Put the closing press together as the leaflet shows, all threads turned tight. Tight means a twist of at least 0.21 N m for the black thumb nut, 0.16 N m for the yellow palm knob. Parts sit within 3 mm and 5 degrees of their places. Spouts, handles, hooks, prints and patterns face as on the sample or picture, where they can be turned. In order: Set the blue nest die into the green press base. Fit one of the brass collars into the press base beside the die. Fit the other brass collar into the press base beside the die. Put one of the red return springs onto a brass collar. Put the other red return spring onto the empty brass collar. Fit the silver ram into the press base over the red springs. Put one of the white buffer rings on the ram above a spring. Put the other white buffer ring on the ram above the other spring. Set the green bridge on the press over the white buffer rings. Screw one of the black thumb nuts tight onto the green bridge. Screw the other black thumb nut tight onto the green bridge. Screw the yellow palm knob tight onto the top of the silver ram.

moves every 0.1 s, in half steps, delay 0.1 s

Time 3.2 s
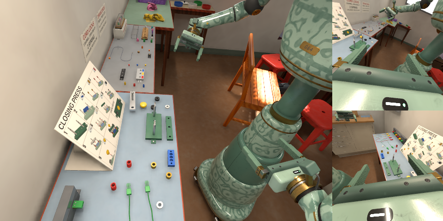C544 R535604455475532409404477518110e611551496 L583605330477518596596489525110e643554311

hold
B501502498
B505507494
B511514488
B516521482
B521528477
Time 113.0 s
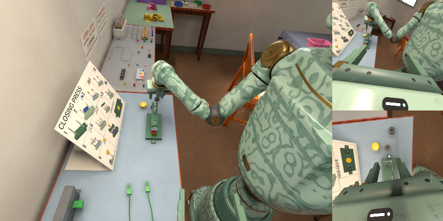C544 R502649430491594533597501525047e566635392 L535605292510518598599489492110e593628227

R510548595472474492500
R508554591473474490500
R505560584474476488500
R502562578476476489500
R502560563479480491500
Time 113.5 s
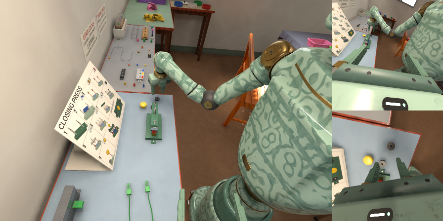C544 R503664453496600507588500547047e565632415 L535605292510518598599489492110e593628227

R500552548485486493500
R500538526492492495500
R501524510
hold
R503504499
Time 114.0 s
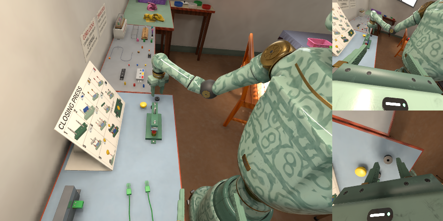C544 R503673460500600499585501553047e565628425 L535605292510518598599489492110e593628227

hold
hold
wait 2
R502508497
R503520495500498500500
R503532495
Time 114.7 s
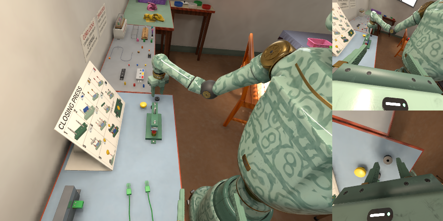C544 R503674459500600500585500553047e566629424 L535605292510518598599489492110e593628227

R502536497
R501530498
R501518498
R500508500
hold
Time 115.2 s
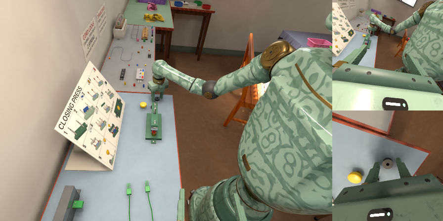C544 R503681459500600500584500553047e568630425 L535605292510518598599489492110e593628227

hold
hold
R501498498498500499477
hold
hold
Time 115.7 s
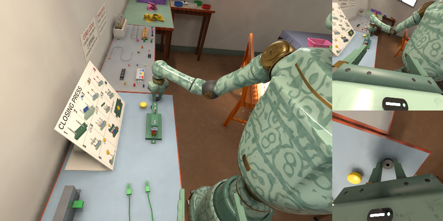C544 R503681459500600499584500554029e567629426 L535605292510518598599489492110e593628227

hold
hold
R500500500500500500494
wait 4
R502500501
hold
R502502501
hold
hold
R502490501
R503476499500498500500
R501456491501490503500
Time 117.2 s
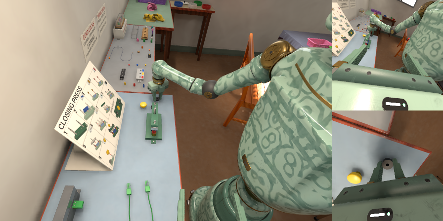C544 R503680459500600499584500554029e567629425 L535605292510518598599489492110e593628227

R500444481500480500500
R501440472500472500500
R502444468500466500500
R502450463500462500500
R502450461499460497500
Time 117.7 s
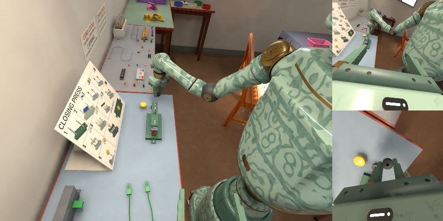C544 R504667453499600500570501571029e566631419 L535605292510518598599489492110e593628227

R502452461499460497500
R500454460500460500500e456488417
R500456455500460500500e445476390
R503460447499462497500e446466389
R502464444499462497500e460466407
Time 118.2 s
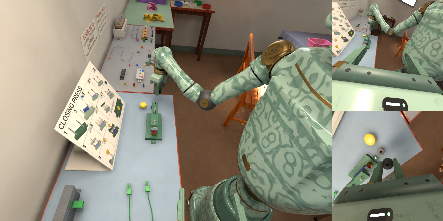C544 R504655442498600499541501591029e555627397 L535605292510518598599489492110e593628228

R501468443499460497500e473472421
R499476442500460500500e487478432
R500484441500462500500e497486441
R501492443500466500500e505494451
R502500449500472500500e511502462
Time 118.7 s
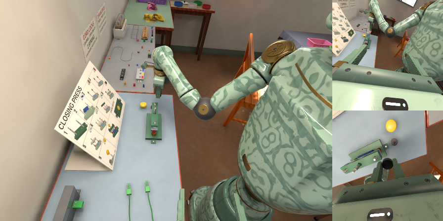C544 R504648427499600499507501600029e553623380 L535605292510518598599489492110e593628228

R500508467500482500500e511506479
R500512486500490500500
R499510497
hold
hold
